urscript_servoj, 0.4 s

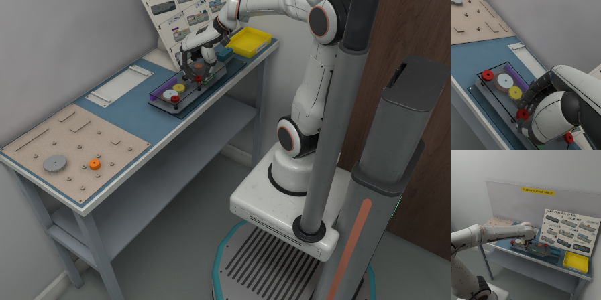R joints 27 -12 127 25 51 -82, 493 -95 74, 0 -1 -100, 95 33 0, 15, tips 20 49 175, 33 86 177, 8 85 177, -15 61 79, -31 59 72. Torso joints 384. Base. Camera -232 810 872, 40 -59 -70, -83 -56 0
servoj([0.4663, -0.2176, 2.2250, 0.4317, 0.8900, -1.4391])
rq_move(226)
set_thumb([0.020, 0.049, 0.175])
set_index([0.033, 0.086, 0.177])
set_middle([0.008, 0.085, 0.177])
set_ring([-0.015, 0.061, 0.079])
set_little([-0.031, 0.059, 0.072])
set_torso([0.384])
set_base([0.000, 0.000, 0.0000])

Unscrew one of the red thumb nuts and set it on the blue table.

servoj([0.5240, 0.0104, 1.9967, 0.3119, 1.3840, -2.1773])
rq_move(254)
set_thumb([0.023, 0.074, 0.166])
set_index([0.031, 0.072, 0.173])
set_middle([0.008, 0.075, 0.172])
set_base([0.000, 0.000, -0.0002])
